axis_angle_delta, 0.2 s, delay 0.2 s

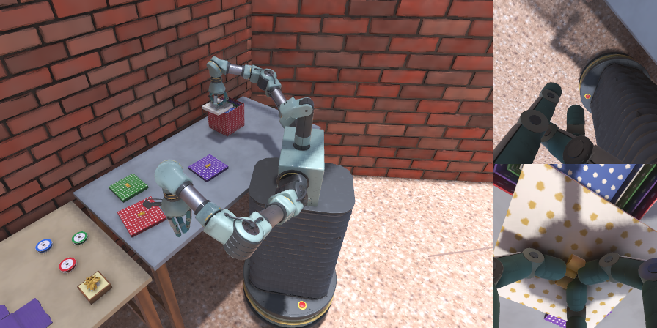R 505 -494 1024, 0 1 -100, -87 49 1, 10, tips 0 -17 132, 9 7 131, -9 7 131. L 402 421 1086, 0 0 -100, 69 -72 0, 32, tips 0 -34 130, 16 -14 157, -15 -7 155. Base. Camera 57 1057 1936, 14 -75 -64, -98 -18 -1

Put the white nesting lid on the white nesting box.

right position: -1.8 -9.8 -1.4; rotation: -0.69 -0.09 -0.72 1.1; gripper: 0.0; thumb: 0.0 0.6 -0.3; index: -0.1 -0.7 -0.3; middle: 0.1 -0.7 -0.3
left position: 0.0 0.0 0.0; gripper: 3.2; thumb: 0.0 0.0 0.0; index: 0.0 0.0 0.0; middle: 0.0 0.0 0.0
base: 0.0 0.0 0.0
